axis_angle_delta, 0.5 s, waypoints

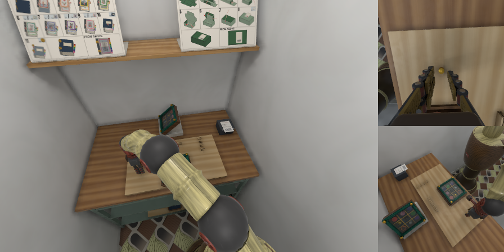R 475 568 75, -1 -1 -100, 95 30 -1, 30. Base. Camera 57 209 988, 67 7 -74, 12 -99 0

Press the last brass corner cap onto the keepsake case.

position: 0.0 0.1 -3.0; rotation: 0.81 -0.58 0.03 0.5
base: 0.0 0.0 0.0
